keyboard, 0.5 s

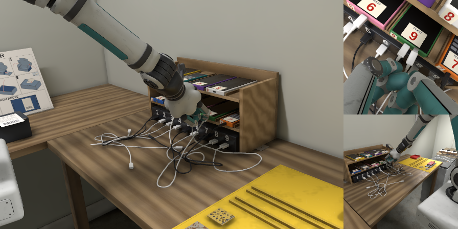R 47 355 944, 36 71 60, 46 42 -78, 13, tips 0 -10 145, -21 7 90, 12 16 147, 14 2 115, 9 -8 116. Base. Camera 459, -2 34 94, 100 7 0

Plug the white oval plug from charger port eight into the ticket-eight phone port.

> d11 f15 w1 x2 thumb 0 2 -1
